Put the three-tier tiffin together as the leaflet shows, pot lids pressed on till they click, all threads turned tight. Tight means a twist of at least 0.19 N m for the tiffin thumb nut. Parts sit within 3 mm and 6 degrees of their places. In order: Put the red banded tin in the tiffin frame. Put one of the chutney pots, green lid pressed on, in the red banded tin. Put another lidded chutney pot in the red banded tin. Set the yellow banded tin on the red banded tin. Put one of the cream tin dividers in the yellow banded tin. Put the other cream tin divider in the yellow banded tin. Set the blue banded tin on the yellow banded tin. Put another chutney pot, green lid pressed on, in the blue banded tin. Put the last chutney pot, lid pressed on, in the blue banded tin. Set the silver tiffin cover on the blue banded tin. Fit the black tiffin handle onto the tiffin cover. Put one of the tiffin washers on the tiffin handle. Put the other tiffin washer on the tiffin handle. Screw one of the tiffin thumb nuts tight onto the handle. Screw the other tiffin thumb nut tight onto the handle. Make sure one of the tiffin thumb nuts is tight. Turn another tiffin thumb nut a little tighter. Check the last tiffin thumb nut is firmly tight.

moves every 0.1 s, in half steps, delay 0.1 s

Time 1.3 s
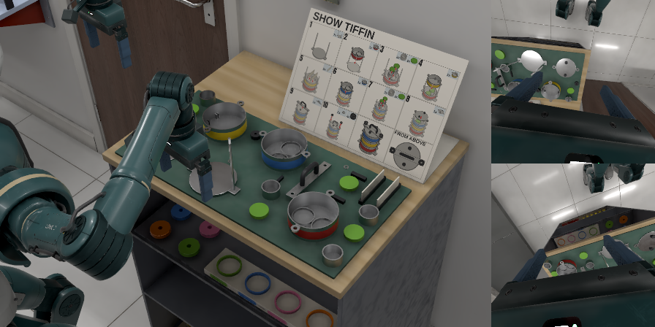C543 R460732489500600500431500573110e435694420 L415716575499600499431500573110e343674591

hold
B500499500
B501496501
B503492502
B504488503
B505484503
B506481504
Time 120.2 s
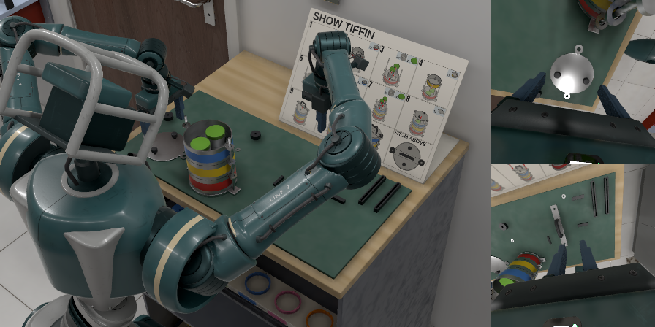C543 R532748539500600501577501436026e533697464 L436777583499600499436499423100e363707584

L492530506
L489548509
L489558509
L494550505
L498532501
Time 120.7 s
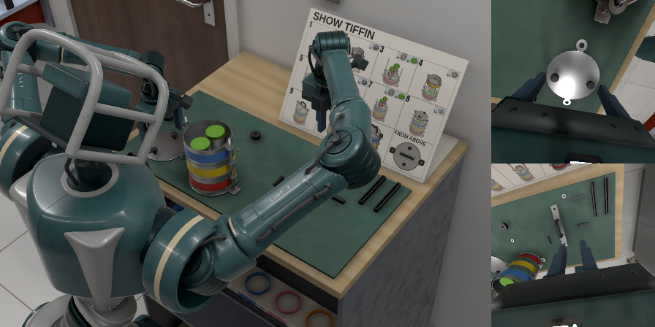C543 R532748539500600501577500436026e533697464 L434789585499600499436498423100e363712585

L500514500
hold
hold
L500500500500500500473
hold
hold
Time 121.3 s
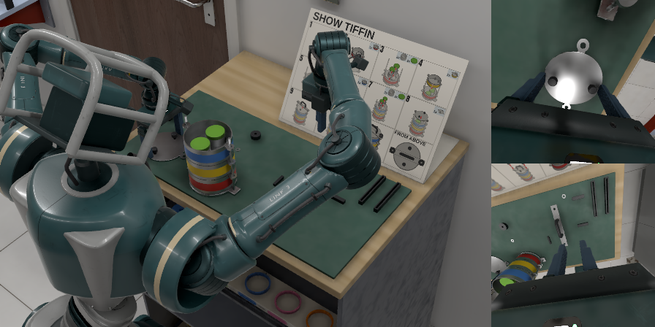C543 R532748539500600501577501436026e533697464 L434791585499600499436499423088e363713585

hold
hold
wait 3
L500482500
L502462499
L505432496
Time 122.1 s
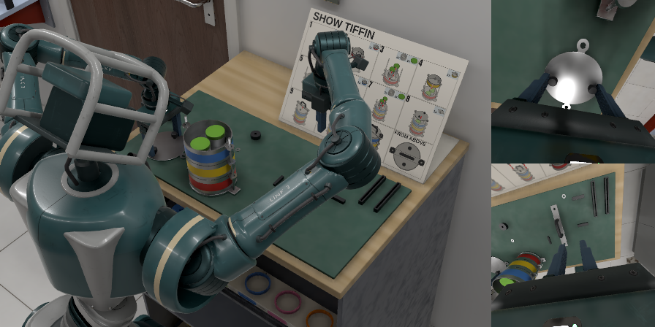C543 R532748539500600501577501436026e533697464 L434787585499600499436499423087e362712585

L506408492
L511396488
L514394486
L514396486
L514402486e511458485
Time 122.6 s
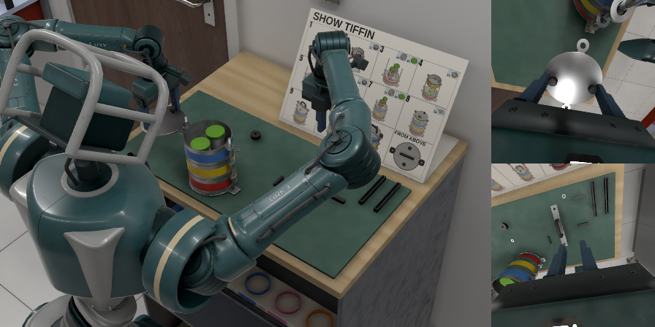C543 R532748539500600501577501436026e533697464 L437760582499600499436499423087e362703582

L514418486e514460486
L516436484e517468489
L523460475
L537480461
L556492442
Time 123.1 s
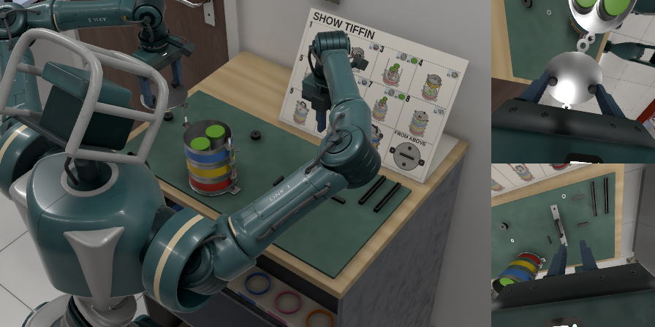C543 R532748539500600501577500436026e533697464 L443745575499600499436499423087e369694579

L568498429
L570500428e574470482
L565500432e571472479
L554504444e560482481
L542510457
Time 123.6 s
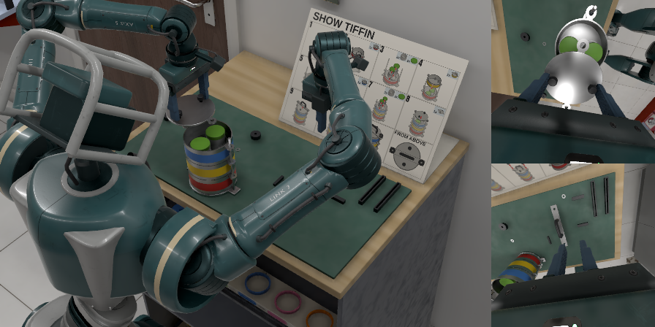C543 R532748539500600501577501436026e533697464 L460745559499600499436499423087e388687575

L528514468
L519512479
L509506489
L503500497500498500500
hold
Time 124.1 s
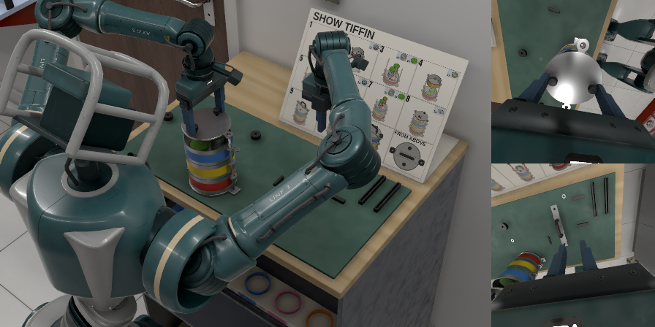C543 R532748539500600501577501436026e533697464 L466747552499600499437499423087e394687574

hold
hold
L498502501
L498506501
L498508501
L500508500
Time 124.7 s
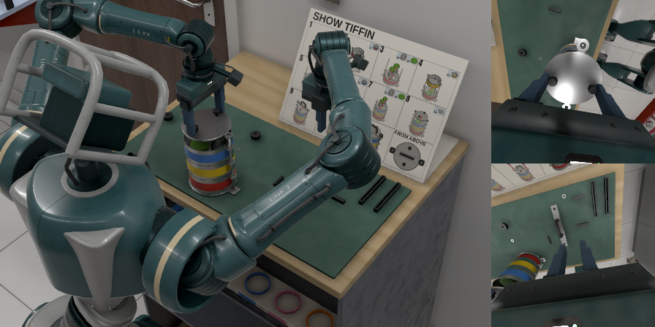C543 R532748539500600501577501436026e533697464 L466748553499600499437499422087e394687574

L500508500
L500508500
L500508500
L500508500
L500508500
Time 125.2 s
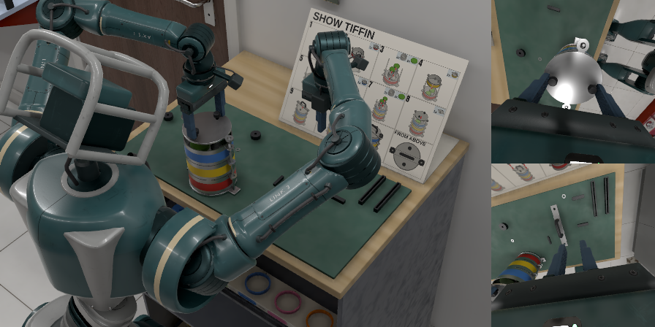C543 R532748539500600501577501436026e533697464 L466751553499600499437499422087e394688574

L500508500
L500506500
L500504500
hold
L499502498
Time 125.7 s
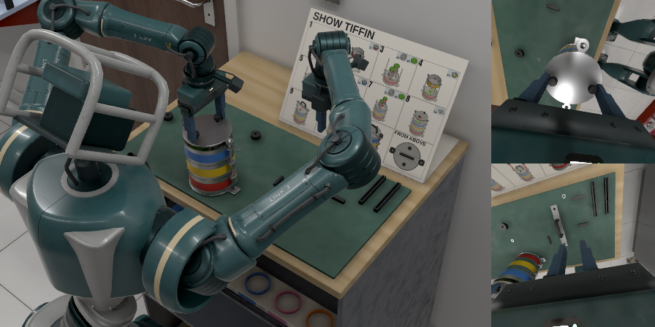C543 R532748539500600501577501436026e533697464 L466753553499600499437499422087e395689575

hold
hold
L502500499
L502502499
L501502502
hold
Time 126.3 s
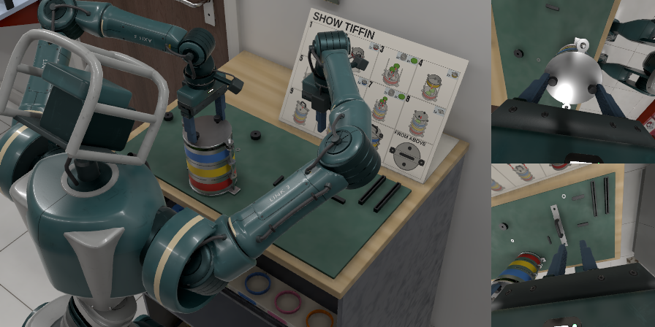C543 R532748539500600501577501436026e533697464 L466753552499600499437499422087e395689575

L500500503
L498502501
L498504501
L500508500
L500510500
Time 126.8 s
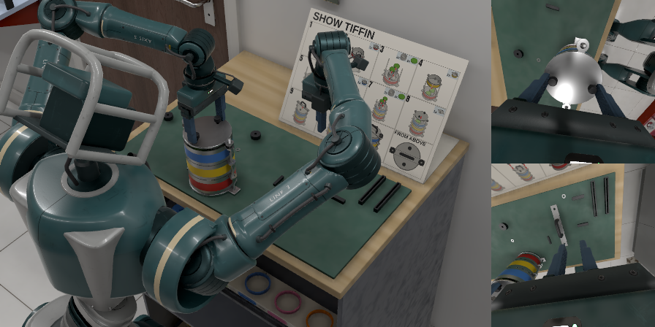C543 R532748539500600501577501436026e533697464 L466754553499600499437499422087e395690575

L500508500
hold
hold
L500500500500500500510
L500500500500500500508
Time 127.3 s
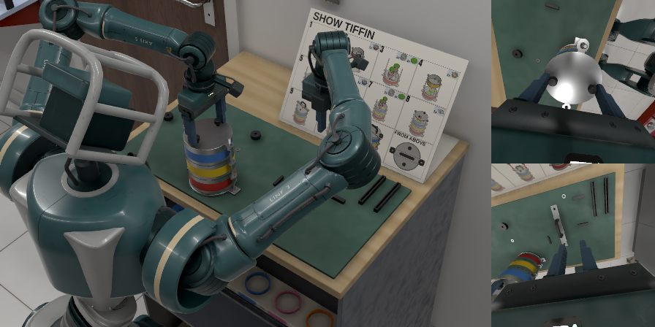C543 R532748539500600501577501436026e533697464 L466755553499600499437499423087e395690575

hold
hold
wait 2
R498510504 L500482500
R493524511498500501500 L498464504
R487544519497500503500 L491454523502492499500
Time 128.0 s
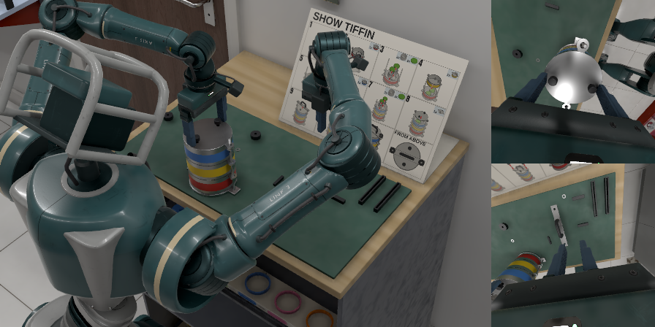C543 R532751540499600500577501436026e533698465 L466751553499600499437499422095e394689575

R482560525497500503500 L480454548500482500460e465486498
R478570529495500504500 L468470574500472500460
R479572531495500504500 L461492593500466500460
R482564528495500504500 L456506600500464500460
R484552521497500503500 L456508600500464500460
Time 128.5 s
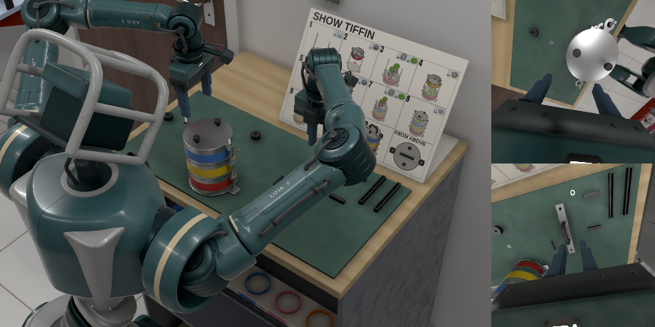C543 R527767547496600496577500436026e532706475 L458745571500600499456499410069e381690577

R489536515498500501500 L458506599501464502460e458516509
R494522508 L458506599501464502466e465512506
R498510504 L459506600502464499500e470516507
L458508599500464500500e475518508
L461508590501468502500
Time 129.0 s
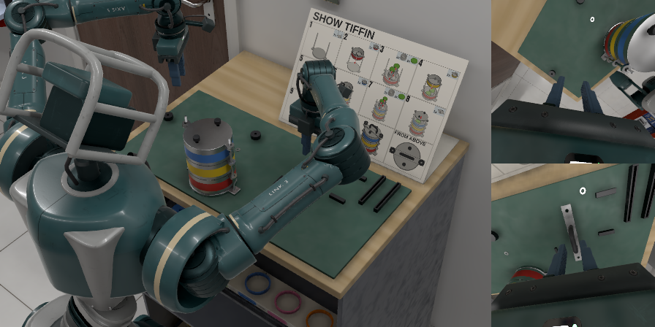C543 R525774550495600495577500436026e532709478 L444748601500600499493499400021e372695580

L466506578501472502500
L477502556502480499500
L484502534502488499500
L492502515501494502500
L498500504
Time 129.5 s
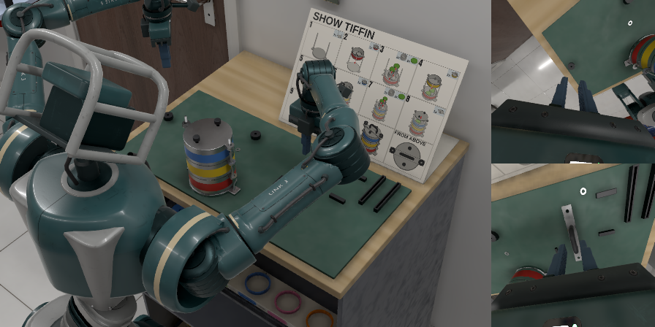C543 R525774550495600495577500436026e532709478 L438749614500600499509499400021e371698581

hold
hold
R496510495 L500500500500496500500
R492524491 L500500500500490500500
R491540489 L502500499500484500500
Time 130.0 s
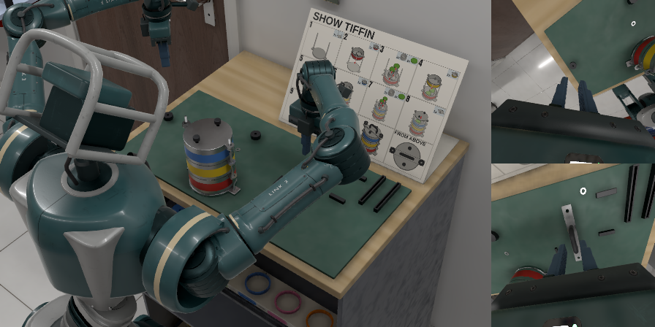C543 R524775549495600495577500436026e532709478 L438749614499600499512499401021e371698581

R492548491498500501500e504512502 L502500499500482500500
R495542494 L500500500500484500500
R497526500 L500500500500490500500
R500512500
L500500500500498500500
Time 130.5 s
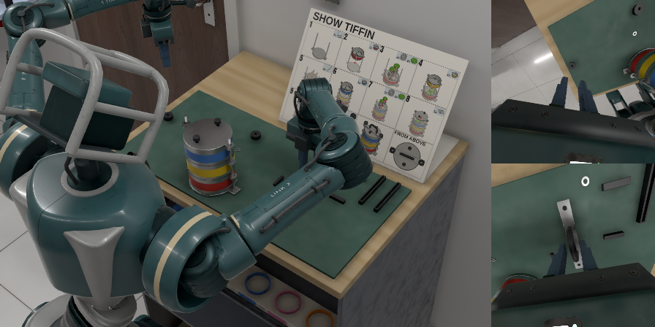C543 R523785547495600494577500436026e533712478 L438749614499600499525499403021e371697581

hold
R500500500500500500474
hold
hold
hold
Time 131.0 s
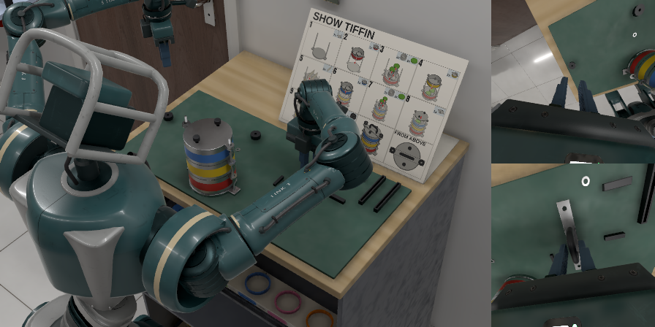C543 R523785547495600494577500436013e533712478 L438749614499600499525499403021e371697581

hold
hold
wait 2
R500484500 L500500500500494500500
R497464500500498500500 L500500500500488500500
R483444501500488500500 L500500500500478500500
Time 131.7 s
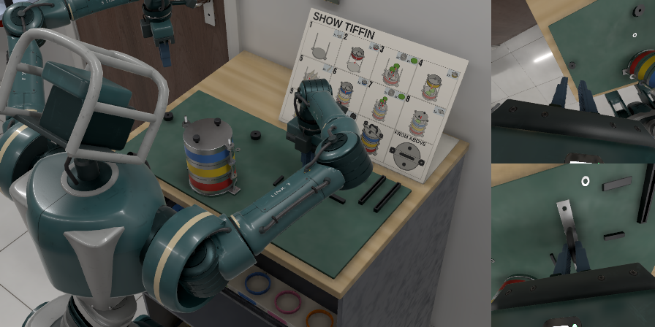C543 R523782547495600494577500437011e533710478 L438749614499600499529499404021e371697581

R469432503502476499500 L500500500502468499500
R461440504502468499500 L500500500502464499500
R457452505500466500500 L497500500500462500500e498504501
R454458505500464500500 L500500500500462500500
R454460505502464499500 L498500501500464500500
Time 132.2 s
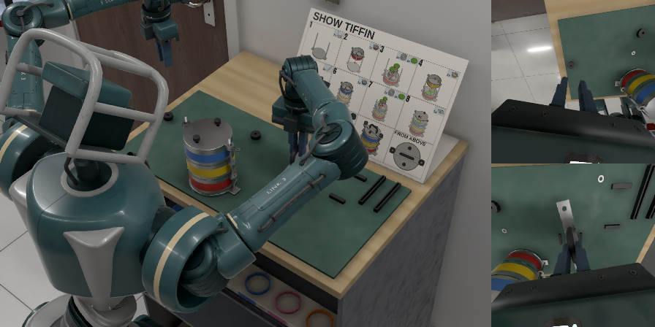C543 R512767548497600494592500461011e529704479 L438749614500600500559500420021e371697581

R454460505502464499500 L500498500500468500500
R454460505500464500500 L500500500500470500500
R454460505501464502500 L500500500500478500500
R454460505503466500500 L500500500500488500500
R454458505503466500500
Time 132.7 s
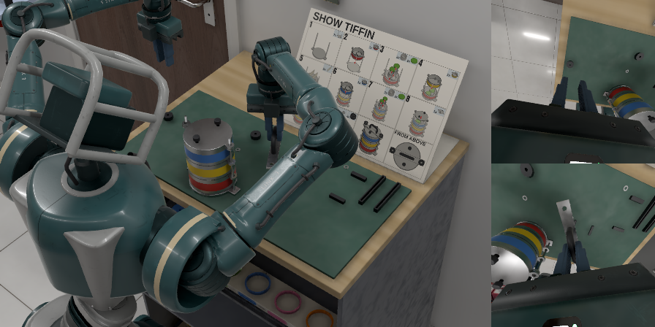C543 R501757549499600495600500491011e525699481 L438749614499600500576500435021e371696580

R454460505500464500500
R454460505501464502500
R454460505503464500500e477478509
R454460505503464500500
R457464505501466502500
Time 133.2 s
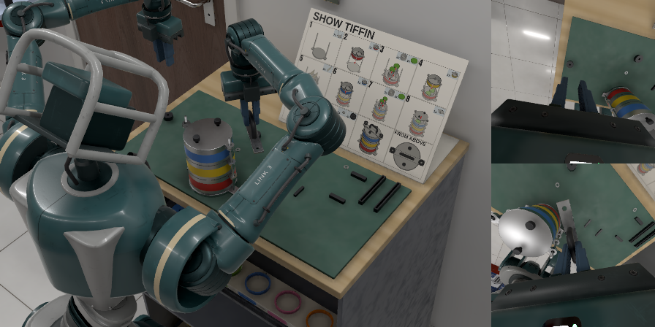C543 R487744551501600498596500529011e519694484 L438749614499600500577500436021e371696580

R464474504500472500500
R469484503500476500500
R473492502501478502500
R474496504501480502500
R474498504501482502500
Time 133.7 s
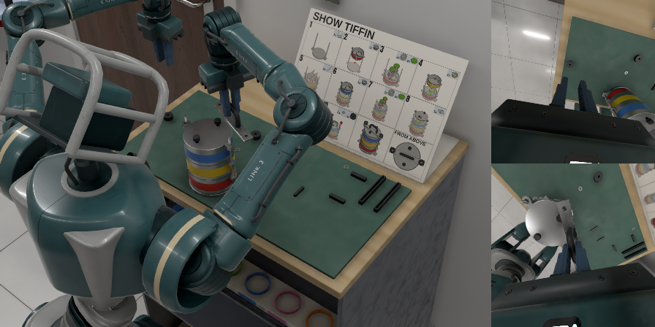C543 R479740551501600499587500549011e515693487 L438749614499600500577500436021e371696580

R476500502500482500500
R476500502500480500500
R476500502501480502500
R474504504501480502500
R473506502500480500500
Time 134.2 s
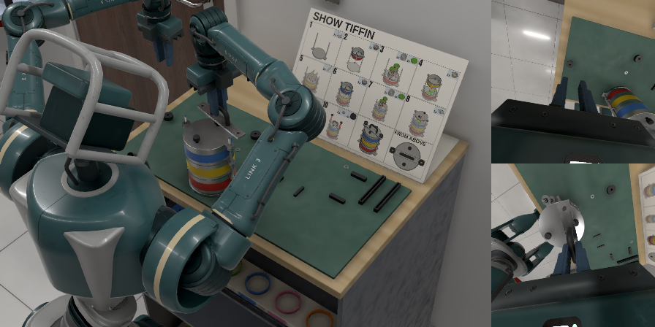C543 R471741552500600500575500566011e513693490 L438749614499600500577500436021e371696580

R473508502500480500500
R476510502501480502500
R481510503501484502500
R486506502500490500500
hold
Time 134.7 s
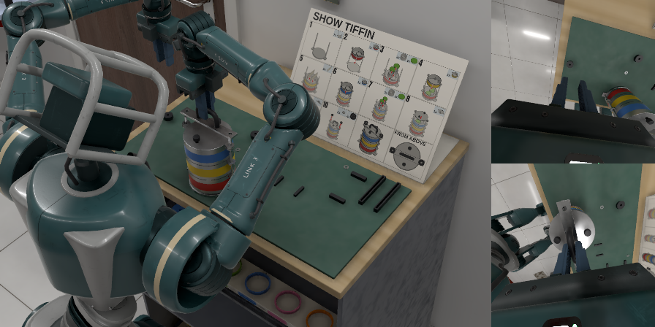C543 R466743552500600500565500576011e510695493 L438749614499600500577500436021e371696580

hold
hold
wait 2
R500504500
R500508500
hold
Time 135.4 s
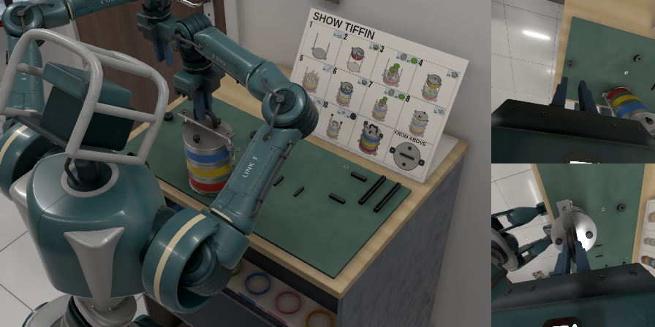C543 R465743552500600500564500577011e511695493 L438749614499600500577500436021e371696580

hold
R500500500
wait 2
R500502500502498499500
R500504500
R500506500
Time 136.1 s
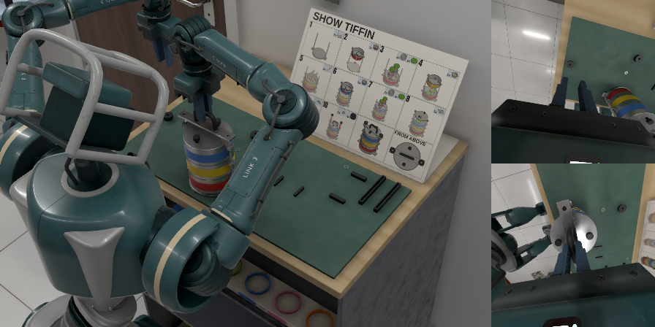C543 R465745553501600501563499578011e511695493 L438749614499600500577500436021e371696580

R500508500
R500510500
R500510500
R500510500
R501508502
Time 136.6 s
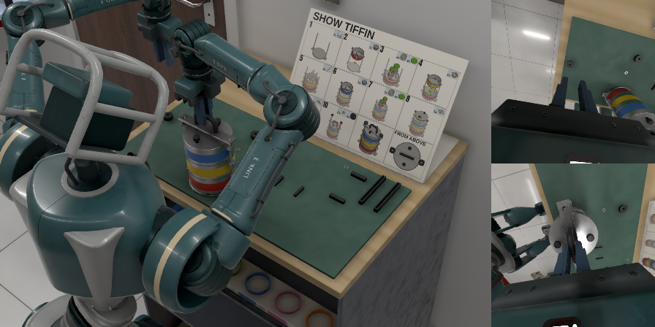C543 R465747553501600500563499577011e511697493 L438749614499600500577500436021e371696580

R501506502
hold
R499502498
hold
hold
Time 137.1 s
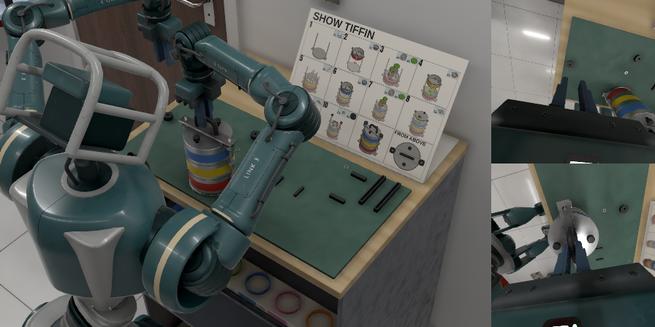C543 R465748553501600501563499577011e512697494 L438749614499600500577500436021e371696580

R502502499
hold
hold
R500502500
R498502501
hold
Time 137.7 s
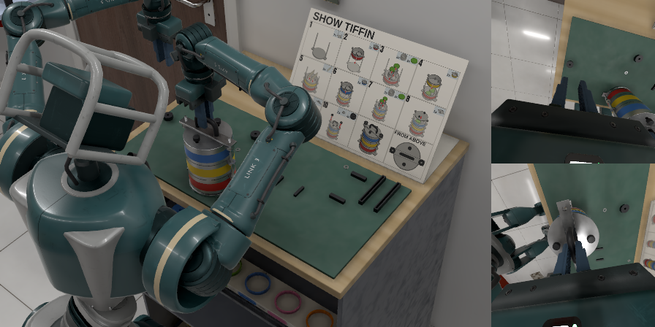C543 R465749553501600501563499577011e512697494 L438749614499600500577500436021e371696580

R498502501
R500504500
R500504500
hold
R500502500
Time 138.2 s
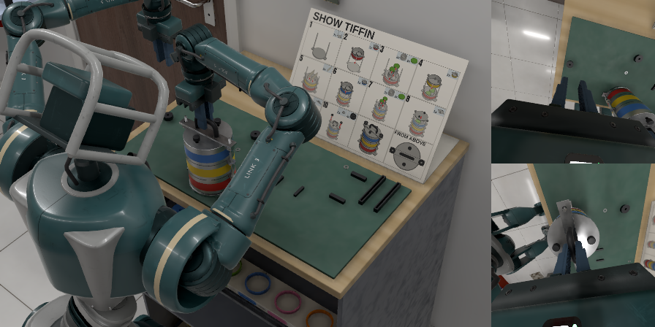C543 R465750553501600501563499578011e512698494 L438749614499600500577500436021e371696580

hold
hold
R500502500500500500511
hold
R500500500
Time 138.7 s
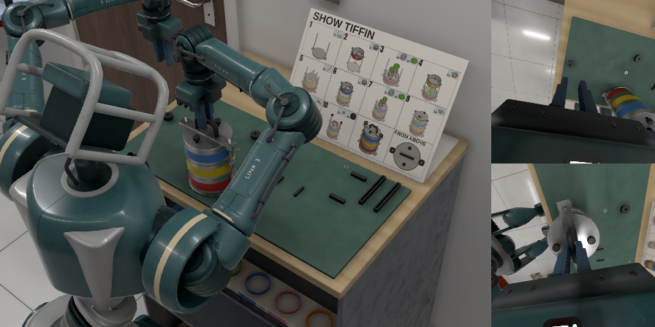C543 R465750553500600501563499577021e512698494 L438749614499600500577500436021e371696580

hold
hold
hold
R500484500
R502466499
R507448499
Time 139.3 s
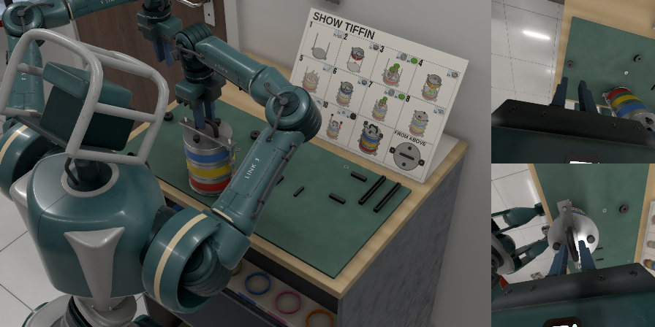C543 R465746552500600501563499578022e511696493 L438749614499600500577500436021e371696580

R520442502
R548468504
R576504504e532506476
R590532505
R590546505
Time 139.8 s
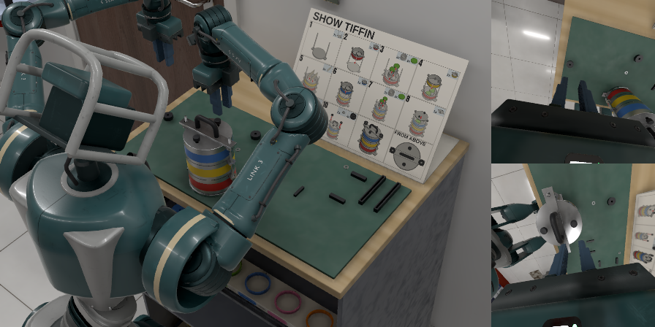C543 R480742554500600501563499577022e517696488 L438749614499600500577500436021e371696580

R589554506
R590556505500500500500
R589556506
R589558506
R589558506
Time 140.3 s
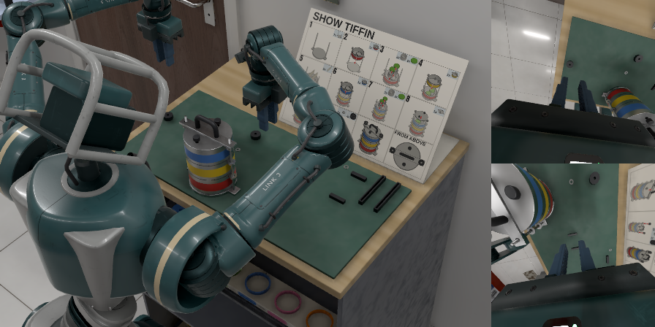C543 R505757556500600501563500578022e527707484 L438749614500600500577500436021e371696580

R588556505
R588556505
R586556506
R589556506
R586556506
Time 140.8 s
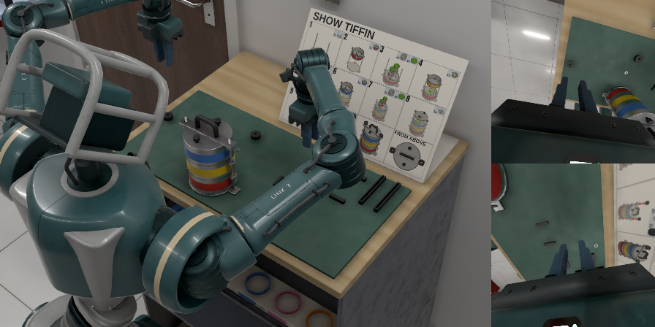C543 R529773557500600501563500578022e532717482 L438749614500600500577500436021e371696580

R578550505
R566542504
R547530502
R528520502
R514508501500502500500
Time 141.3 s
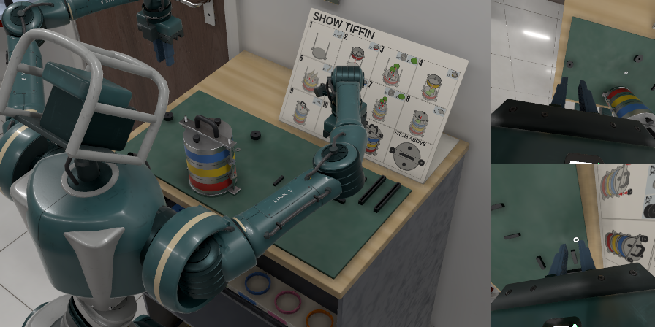C543 R545783559500600501563499577022e532724484 L438749614500600500577500436021e371696580

hold
hold
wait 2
R500510500
R501522502
R501534502
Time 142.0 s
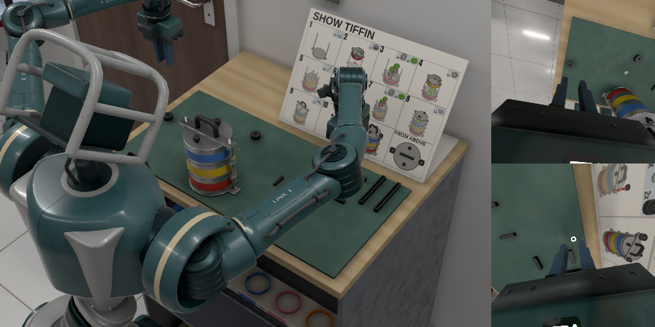C543 R546785559500600501564500577022e531725485 L438749614500600500577500436021e371696580

R500538500
R500532500
R500522500
hold
hold
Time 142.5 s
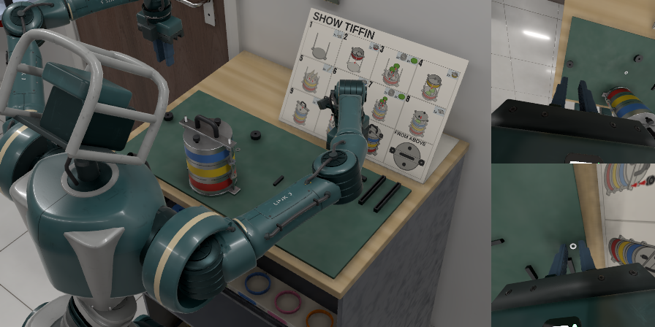C543 R546793559500600501564500577022e532729485 L438749614499600500577500436021e371696580

R500500500500500500478
hold
hold
hold
hold
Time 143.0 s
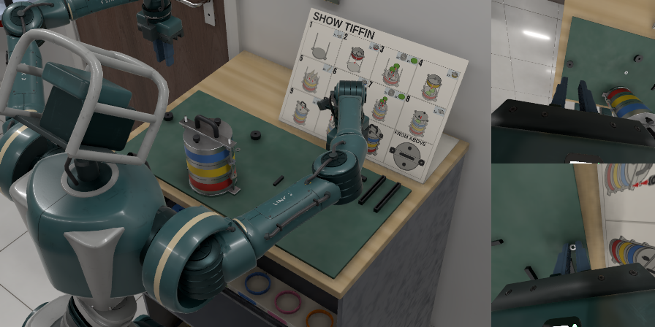C543 R546793559500600501564499577011e531729485 L438749614499600500577500436021e371696580

hold
R500486500
R496468498
R476446494e506464485
R454432489e508452478
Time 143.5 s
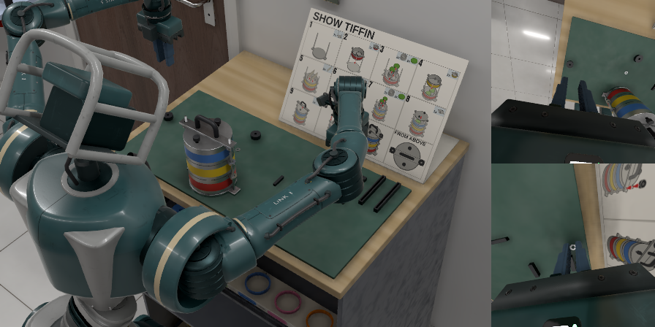C543 R542784558500600501564499577011e532725484 L438749614499600500577500436021e371696580

R436432483
R422440482
R418446480
R415448480
R415448480
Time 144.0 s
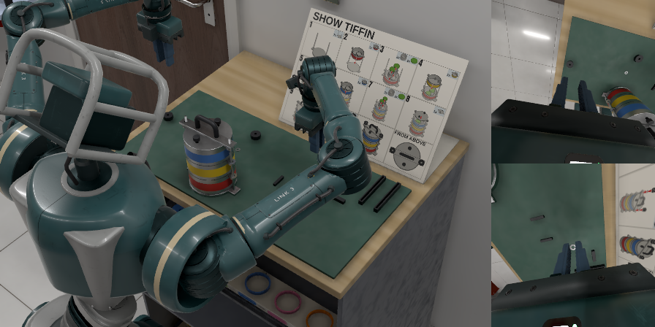C543 R523770553500600501564499577011e533714478 L438749614499600500577500436021e371696581

R415446480
R414448481
R414448481
R415448480e480460504
R417448479e475458505
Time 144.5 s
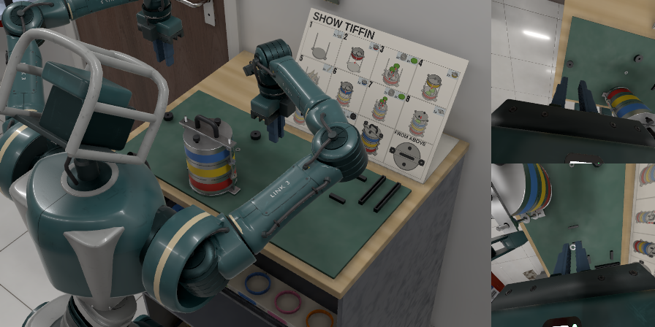C543 R497753546500600501564499577011e530704478 L438749614499600500577500436021e371696581

R424454481
R430462486
R442482487
R451502489
R464510491
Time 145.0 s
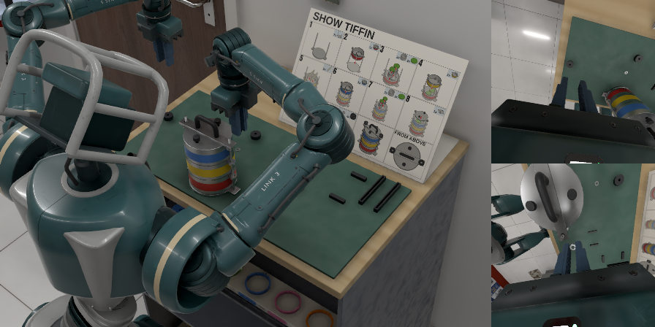C543 R481748542500600501564500577011e524698481 L438749614500600500577500436021e371697580

R475510495
R487506498
hold
hold
R500500500
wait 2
R500502500
R502506499
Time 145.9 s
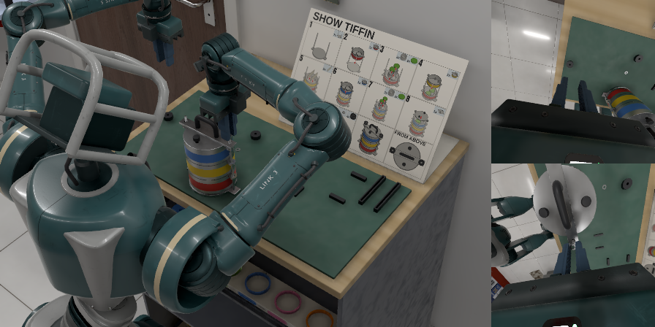C543 R478749542500600500564500577011e524698482 L438749614499600500577500436021e371697580

R502508499
R500508500
R500508500
R500508500
R501508502
